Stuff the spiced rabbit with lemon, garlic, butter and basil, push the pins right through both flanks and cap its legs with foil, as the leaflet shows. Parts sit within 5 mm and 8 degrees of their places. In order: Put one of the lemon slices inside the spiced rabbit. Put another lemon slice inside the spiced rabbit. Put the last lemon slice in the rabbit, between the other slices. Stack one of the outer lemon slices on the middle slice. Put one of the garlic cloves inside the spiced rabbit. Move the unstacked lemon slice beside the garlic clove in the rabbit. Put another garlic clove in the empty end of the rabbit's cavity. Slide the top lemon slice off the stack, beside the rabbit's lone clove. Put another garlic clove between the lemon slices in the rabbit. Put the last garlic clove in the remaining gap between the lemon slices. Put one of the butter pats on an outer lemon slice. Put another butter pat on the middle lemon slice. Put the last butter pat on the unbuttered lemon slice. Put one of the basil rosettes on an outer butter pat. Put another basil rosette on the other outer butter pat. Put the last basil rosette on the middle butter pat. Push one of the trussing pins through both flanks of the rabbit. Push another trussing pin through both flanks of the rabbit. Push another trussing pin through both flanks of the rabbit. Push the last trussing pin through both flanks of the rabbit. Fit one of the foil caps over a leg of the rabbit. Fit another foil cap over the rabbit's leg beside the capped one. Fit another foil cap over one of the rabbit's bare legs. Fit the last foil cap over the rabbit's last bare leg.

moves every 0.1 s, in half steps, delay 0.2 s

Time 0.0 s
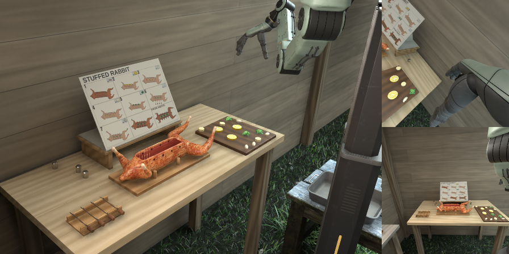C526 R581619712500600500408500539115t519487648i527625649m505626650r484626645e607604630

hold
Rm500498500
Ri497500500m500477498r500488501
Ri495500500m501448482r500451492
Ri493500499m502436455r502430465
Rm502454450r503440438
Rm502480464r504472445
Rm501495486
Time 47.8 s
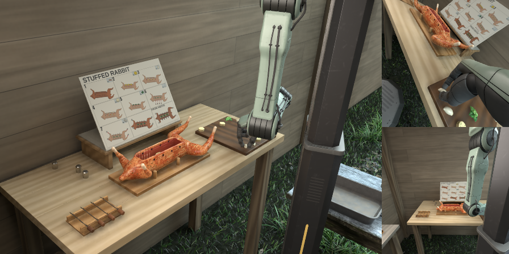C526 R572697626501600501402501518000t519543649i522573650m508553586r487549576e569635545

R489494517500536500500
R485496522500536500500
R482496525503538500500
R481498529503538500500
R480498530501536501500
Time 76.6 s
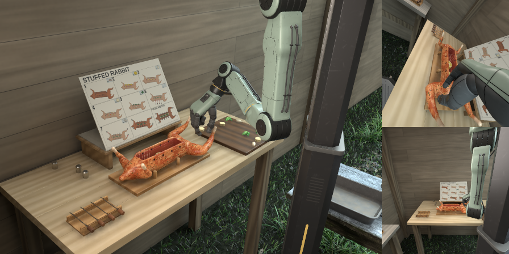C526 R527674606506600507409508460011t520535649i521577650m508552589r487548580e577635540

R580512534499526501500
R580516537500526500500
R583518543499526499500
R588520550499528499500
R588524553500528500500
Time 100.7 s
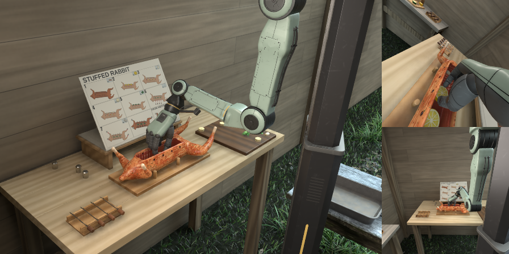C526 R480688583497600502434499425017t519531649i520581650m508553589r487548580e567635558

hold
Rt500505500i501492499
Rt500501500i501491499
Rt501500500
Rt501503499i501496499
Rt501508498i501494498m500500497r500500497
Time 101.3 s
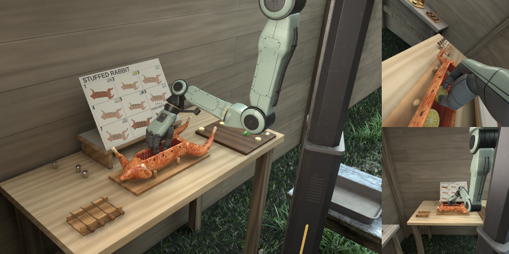C526 R480688583497600502434499425011t519534649i521575651m508553589r487548580e567635558

Rt501509498i501494498m500500496r500500496
hold
Rm500500496r500500496
Rm500500496
Rm500500496r500500497
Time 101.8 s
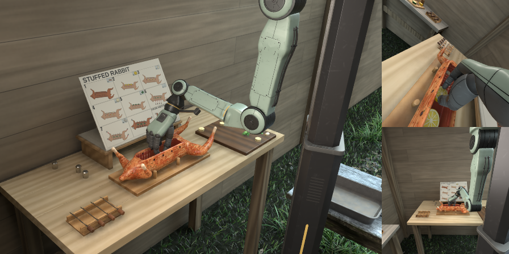C526 R480688583497600502434499425011t519533649i521574651m508553586r487548576e567635558

Rm500500496r500501497
hold
R500502500m500500497r500501497
R500500500
R499496499
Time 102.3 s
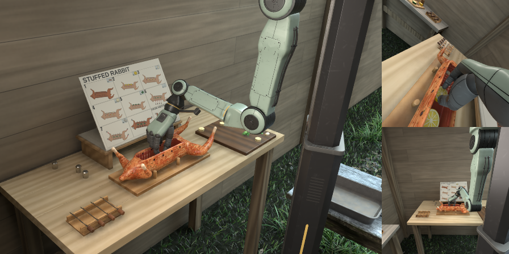C526 R480688583497600502434499425011t519533649i521574651m508553580r487550571e567635558

R491492492497500503500
R482488481493500507500
R471490467486500515500
R461498457484500517500
R465504461485500516500
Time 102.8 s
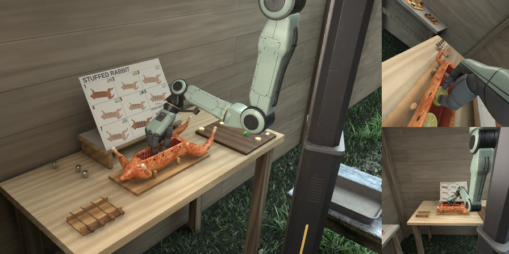C526 R477686580493600498434494425010t519534649i521574650m508553578r487550570e567635558

R474506473488500513500
R485512483492500509500
R494514492r500501500
R500510497t501505499i501496499m500500502r500500502
R500504500t500501499i500501499m500501505r500499507
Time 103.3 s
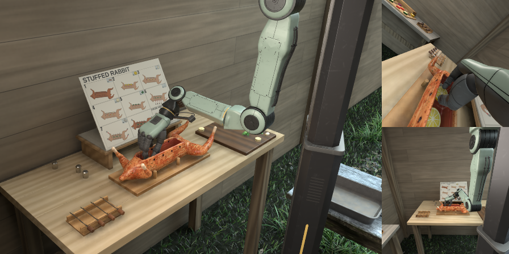C526 R469688572483598487436479426010t519535649i521574650m508553578r487550569e567635558

Rt500499500i499505500m500500505r500498510
Rt500498500m500497506r500499507
Ri499504500m500498505r500500504
Ri500501500m500499504
hold
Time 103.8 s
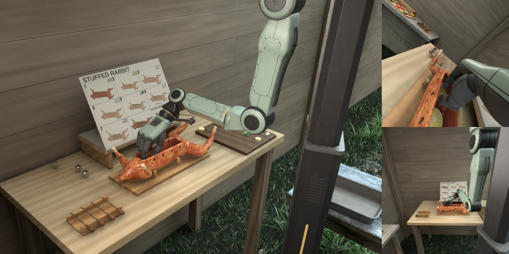C526 R469689571482598487436478426012t519534648i520578650m508551585r487548579e567635558

Rm500501502
hold
hold
R500480500
R500460500
R500442500500502500500
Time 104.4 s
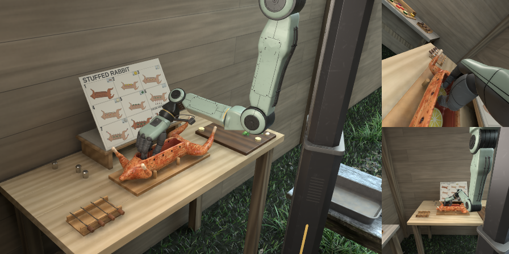C526 R469687571482598487436478426014t519533649i521579650m508552589r487549580e567635558

R501434501500504500500t500501500i500498500
R507452510501516499500t500503499i500496499r500500499
R512476519500530497500t500501500i500499500r500499500
R521488530500538497500t500501500
R530492542503538497500
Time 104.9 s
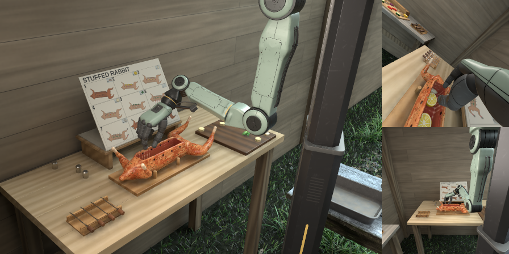C526 R470674574481598490427479435011t519535648i521577650m508552589r487548579e570636555

R534492551503538497500
R539494558501538499500r500501500
R544496564501538496500
R549498568501538496500
R549498571503536497500
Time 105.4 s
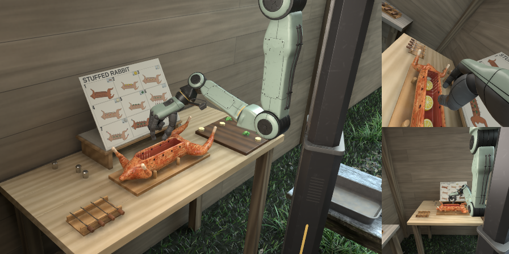C526 R480672588482598497408482466011t519535648i521578650m508552589r487548580e579635548

R550500569501536496500
R550500569501538496500
R553502569501538496500
R553502566501538496500
R553502563501538496500
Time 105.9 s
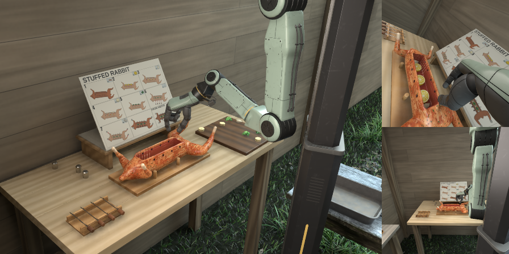C526 R494672608484599503401484500011t519535648i521578650m508552589r487549580e581635541

R553502561500538494500
R553504561500538494500
R551506559501538496500
R551506556501538496500
R550506555501538496500
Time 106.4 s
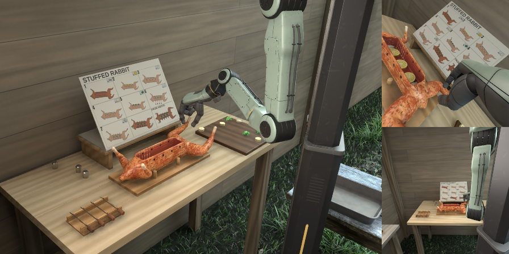C526 R509672625489599507407487536011t519535648i521578650m508552589r487549580e580634538

R550506555500538494500
R551506554498538496500
R551506554500538497500
R550508552500538497500
R550510552500538497500
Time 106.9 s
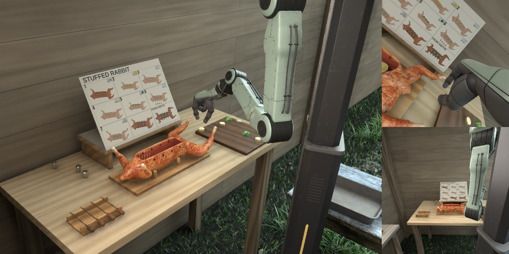C526 R523674640494599508426490566011t519535648i521578650m508552589r487549580e578634538

R551510554498538496500
R551510554498538496500
R551510556500538497500
R551512556500538497500
R553512558500538497500
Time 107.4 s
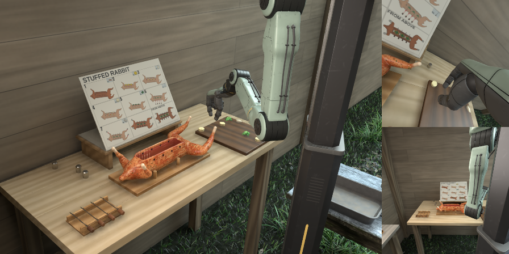C526 R538676654498600507454493589011t519535648i521578650m508552589r487549580e575635543

R553512558499538499500
R553514558499538499500
R553514558497538497500
R554514559497538497500
R554514559499538499500
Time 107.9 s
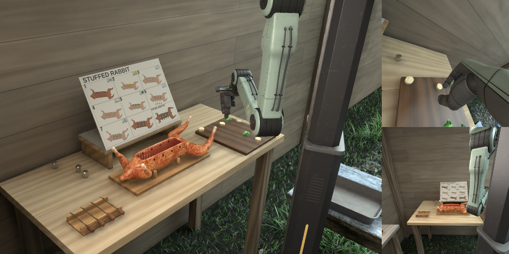C526 R552680670501600505489495599011t519535648i521578650m508552589r487549580e573636553

R553514561499536499500
R553514561499536499500
R551514556499536499500
R547514552499534499500
R538510541500528497500
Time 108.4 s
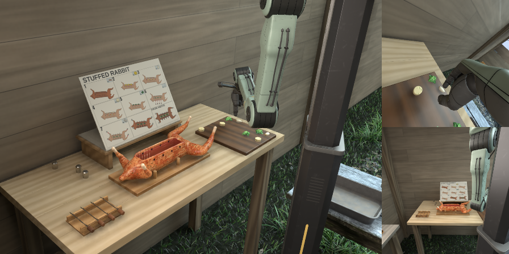C526 R567684686501600502524498597011t519535648i521578650m508552589r487549580e571635569

R528506529500520497500
R513504515
hold
hold
R499500499500500500500
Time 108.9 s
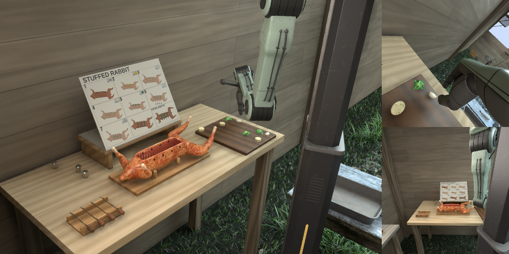C526 R573686693502600501538498592011t519535648i521578650m508552589r487549580e571633577

R500504500
R494522503
R490542505500502500500
R490550505
R494548503
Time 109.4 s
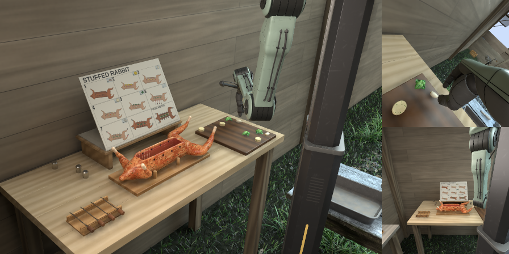C526 R572691693502600501539498592011t519535648i521578650m508552589r487549580e571633577

R497536500
R499524499
hold
hold
R500504500
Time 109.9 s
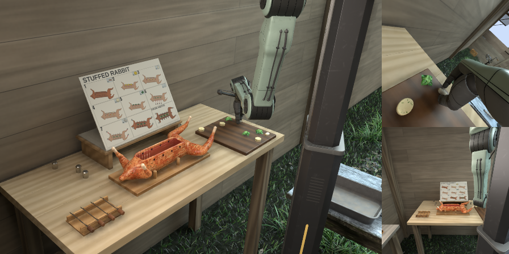C526 R571699694502600501539498592011t519535648i521578650m508552589r487549580e570633578

hold
Ri500497500
Rt500504501i500494500
Ri500499500
Rt500505500
Rt501508499
Rt501508499i500501500
hold
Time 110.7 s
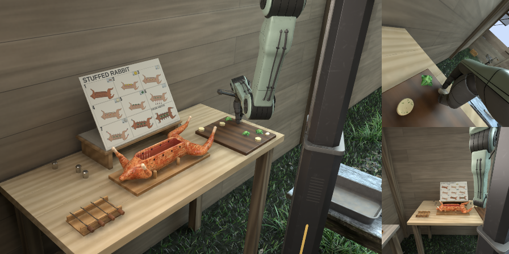C526 R571699693502600501539498592009t519536649i521576650m508552589r487549580e570633578

Rt500506500
Rt500506500
Rt500506500
Rt500508499
Rt500505498i500496499r500500499
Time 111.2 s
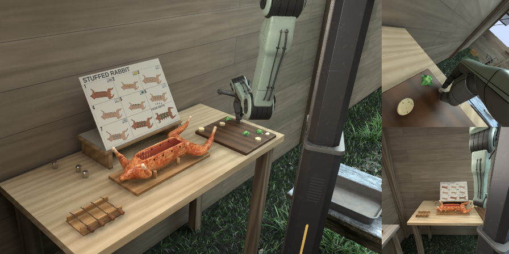C526 R571699693502600501539498592002t519543650i521576650m508552589r487549580e570633578

Ri500495499m500500498r500500498
Rm500500497r500500497
R501504499t501504499m500500497r500500497
Rm500500498
hold
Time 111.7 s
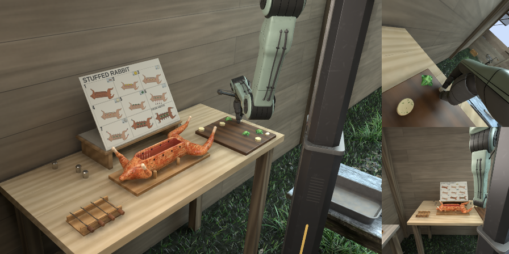C526 R571699694502600501539498592000t519545649i521575650m508552587r487549577e570633578

hold
R501496499
R501486499500498500500
R499478499500492500500
R496478496500484500500
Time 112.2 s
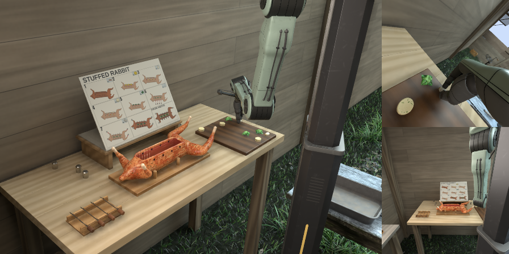C526 R571698693502600501539498592000t520546649i521575650m508552586r487549576e570633578

R491480489500474500500
R485480483500466500500
R477480472500462500500
R472480465500462500500
R466482457500462500500
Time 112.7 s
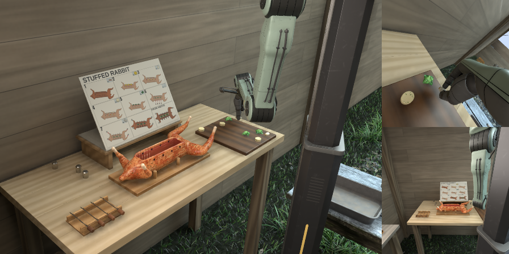C526 R568692691502600502517498599000t520546649i521575650m508552586r487549576e572634572

R460482455499462501500
R455482449499462501500
R453484445499462501500
R452484443499462501500
R450484442499462501500
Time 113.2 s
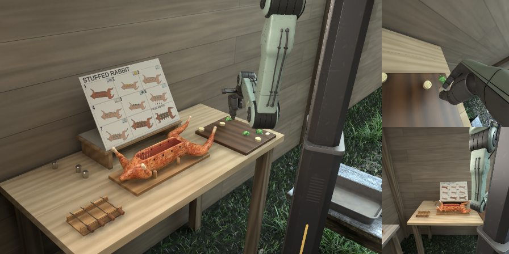C526 R558687678502600503480498598000t520546649i521575650m508552586r487549576e572635561

R447484439499462501500
R447486439497462500500
R449486441497462500500
R450486439499462501500
R450486439499462501500
